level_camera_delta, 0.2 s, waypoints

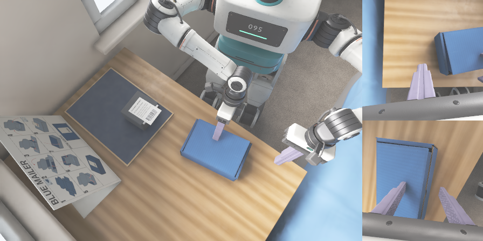R 113 843 294, -13 96 -26, 43 30 85, 80. L 289 771 155, -26 95 -13, -86 -17 48, 0. Base. Camera 932, -4 93 37, 100 5 0

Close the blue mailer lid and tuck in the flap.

R502509502509500496499 L500500500 B500500500
